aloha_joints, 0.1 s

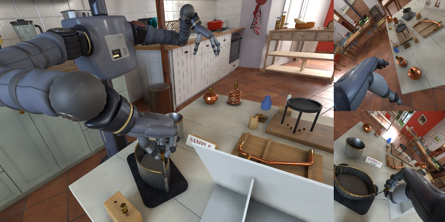R joints 75 65 -76 74 119 -64 -61, 580 -383 912, 6 6 -100, 49 87 8, 4, tips 15 37 124, 24 55 125, 6 57 125, -10 42 57, -22 41 51. L joints 58 61 -36 129 62 -97 51, 473 265 1019, 0 0 -100, -100 0 0, 96, tips 15 12 123, 21 -106 124, 4 -106 125, -12 -107 122, -28 -104 102. Torso joints 641. Camera 757 -617 1181, -47 74 -48, 87 49 -9
[1.008, 1.071, -0.630, 2.253, 1.074, -1.701, 0.894, 1.00, 0.015, 0.012, 0.123, 0.021, -0.106, 0.124, 0.004, -0.106, 0.125, -0.012, -0.107, 0.122, -0.028, -0.104, 0.102, 1.317, 1.140, -1.330, 1.292, 2.082, -1.124, -1.070, 0.04, 0.015, 0.037, 0.124, 0.024, 0.055, 0.125, 0.006, 0.057, 0.125, -0.010, 0.042, 0.057, -0.022, 0.041, 0.051, 0.641]

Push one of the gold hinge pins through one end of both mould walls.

[1.008, 1.071, -0.630, 2.254, 1.074, -1.701, 0.894, 1.00, 0.015, 0.012, 0.123, 0.021, -0.106, 0.124, 0.004, -0.106, 0.125, -0.012, -0.107, 0.122, -0.028, -0.104, 0.102, 1.306, 1.135, -1.329, 1.285, 2.084, -1.117, -1.079, 0.00, 0.016, 0.045, 0.122, 0.023, 0.051, 0.124, 0.006, 0.053, 0.123, -0.010, 0.042, 0.057, -0.022, 0.041, 0.051, 0.641]
